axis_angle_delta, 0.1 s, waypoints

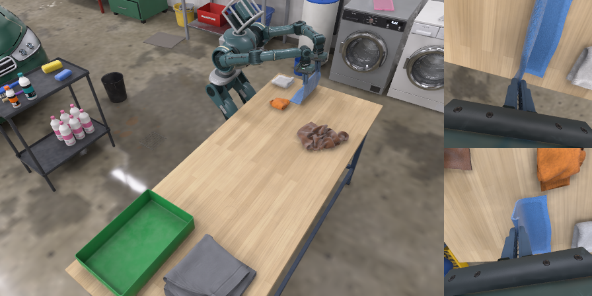R 587 -62 162, 15 1 -99, -99 -1 -15, 4. L 588 121 161, 14 0 -99, -99 0 -14, 4. Base. Camera 1280 -1814 1350, -45 56 -69, 80 60 -4

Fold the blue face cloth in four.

right position: 1.8 0.1 -2.5; rotation: 0.01 -1.00 0.00 1.2; gripper: 0.0
left position: 1.8 0.1 -2.5; rotation: 0.03 -1.00 0.07 1.2; gripper: 0.0
base: 0.0 0.0 0.0
